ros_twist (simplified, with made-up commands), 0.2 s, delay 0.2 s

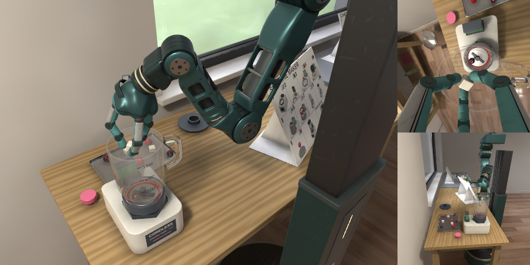R 211 407 295, 8 25 -97, -73 -65 -22, 21, tips 0 -14 151, 18 11 152, -18 10 152. Base. Camera -329 646 742, 62 -51 -59, -65 -76 -2

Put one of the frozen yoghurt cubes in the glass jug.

twist: {linear: {x: -0.004, y: 0.002, z: -0.003}, angular: {x: 0.00, y: 0.00, z: 0.00}}
gripper: {position: 0.035}
thumb: {thumb_x: 0.000, thumb_y: -0.040, thumb_z: 0.005}
index: {index_x: 0.026, index_y: 0.015, index_z: 0.005}
middle: {middle_x: -0.025, middle_y: 0.015, middle_z: 0.005}
cmd_vel: {linear: {x: 0.000, y: 0.000}, angular: {z: 0.00}}
